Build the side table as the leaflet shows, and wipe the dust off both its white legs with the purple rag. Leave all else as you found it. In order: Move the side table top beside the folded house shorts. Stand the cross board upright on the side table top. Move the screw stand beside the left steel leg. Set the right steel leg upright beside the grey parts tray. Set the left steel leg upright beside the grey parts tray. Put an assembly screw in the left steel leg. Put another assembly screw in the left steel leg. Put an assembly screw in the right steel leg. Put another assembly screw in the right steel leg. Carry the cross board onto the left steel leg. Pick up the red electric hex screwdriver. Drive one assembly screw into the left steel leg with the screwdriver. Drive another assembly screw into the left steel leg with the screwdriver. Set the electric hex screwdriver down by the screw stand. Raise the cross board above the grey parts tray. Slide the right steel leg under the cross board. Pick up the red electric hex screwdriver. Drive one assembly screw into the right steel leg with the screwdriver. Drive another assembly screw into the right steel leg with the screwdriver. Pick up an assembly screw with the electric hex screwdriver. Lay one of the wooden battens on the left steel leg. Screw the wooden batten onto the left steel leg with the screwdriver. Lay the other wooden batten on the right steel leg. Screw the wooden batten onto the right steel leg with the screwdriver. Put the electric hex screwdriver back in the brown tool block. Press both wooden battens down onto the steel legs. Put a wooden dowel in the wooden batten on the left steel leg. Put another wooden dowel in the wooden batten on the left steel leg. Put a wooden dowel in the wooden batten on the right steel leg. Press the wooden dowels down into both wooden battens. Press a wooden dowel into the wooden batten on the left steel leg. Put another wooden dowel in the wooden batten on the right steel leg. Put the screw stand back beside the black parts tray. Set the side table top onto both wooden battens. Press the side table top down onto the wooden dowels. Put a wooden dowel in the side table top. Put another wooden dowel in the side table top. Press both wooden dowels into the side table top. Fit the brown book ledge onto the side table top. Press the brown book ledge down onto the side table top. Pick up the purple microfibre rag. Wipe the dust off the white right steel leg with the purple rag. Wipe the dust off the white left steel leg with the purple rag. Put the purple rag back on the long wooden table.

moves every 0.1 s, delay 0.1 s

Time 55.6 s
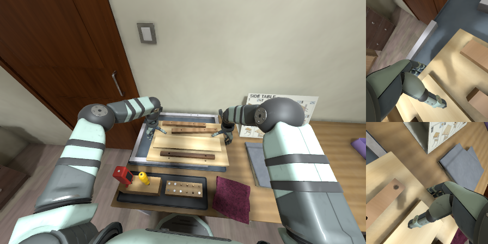C548 R556656355451587505587549491081t513492604i518587605m503587605r490587602e556552299 L463657363549587496587451494081t513510603i518409603m504409605r490410602e437567312 E506548

Lr500512503
Ri499477503r500497501
Ri499477503
Ri499478502m501471497
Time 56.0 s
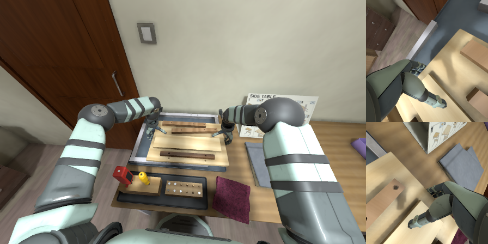C548 R557656355451587505587549491081t513492604i517586605m503586605r489587602e556552299 L463657363549587496587451494081t513510603i518409603m504409605r490410602e437567312 E506548

Ri500479502r500497500
Ri500480502
Ri499481502m500471497
Ri499482502r500498500 Lm500534498
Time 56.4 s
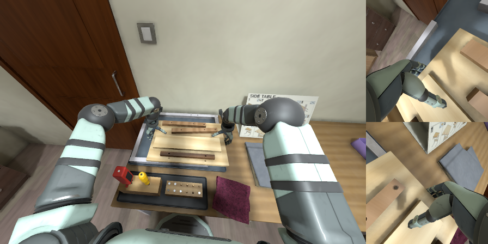C548 R557655355452587505587549491081t513492604i518586605m504586605r489587602e556552299 L463657363549587496587451494081t513510603i518409603m504409605r490410602e437567312 E506548

Ri499483502
Ri499484502
Ri499485502r500498501
Ri500486502m500471497
